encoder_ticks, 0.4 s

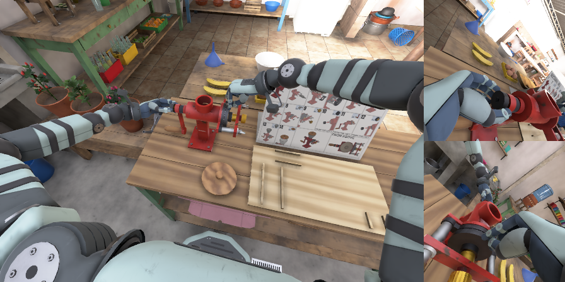R joints 132 2 18 80 -38 -28 -46, 543 48 220, 5 25 -97, 16 95 26, 0, tips 13 43 98, 23 41 105, 4 35 99, -8 34 51. L joints 99 74 53 92 -14 -36 9, 538 265 169, 1 -100 -1, -93 -1 36, 33, tips 13 -17 104, 19 -63 106, 3 -61 105, -11 -57 103. Torso joints 684. Base. Camera 123 17 606, 56 13 -82, 23 -97 0
3548,2074,2256,2960,1610,1733,1528,0,13,43,98,23,41,105,4,35,99,-8,34,51,3174,2886,2656,3095,1893,1642,2155,33,13,-17,104,19,-63,106,3,-61,105,-11,-57,103,684,0,0,2048

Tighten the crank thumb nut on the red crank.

3540,2069,2254,2959,1614,1736,1525,0,6,39,99,26,45,106,4,42,103,-8,34,52,3172,2884,2657,3091,1892,1640,2156,46,13,-10,105,17,-69,106,3,-68,105,-11,-68,103,683,0,0,2048
